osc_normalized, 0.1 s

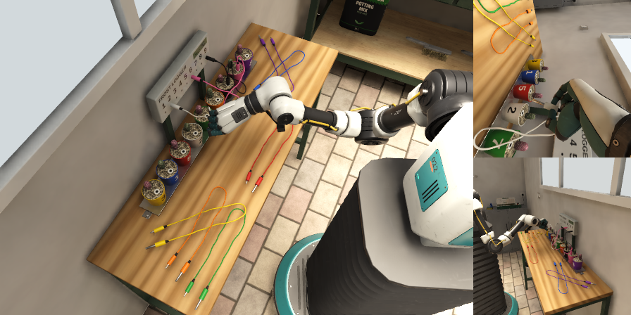R 538 -301 165, 70 -34 -63, 52 85 13, 1, tips 16 35 105, 18 58 108, 7 45 62, -10 43 55, -22 42 51. Base. Camera 421 337 1064, 4 -50 -86, -100 -6 -1

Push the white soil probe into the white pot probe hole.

[0.063, -0.030, 0.007, -0.092, -0.074, 0.058, 1.00, 0.000, 0.000, 0.000, 0.000, 0.000, 0.000, 0.000, 0.000, 0.000, 0.000, 0.000, 0.000, 0.000, 0.000, 0.000, 0.000, 0.000, 0.000]
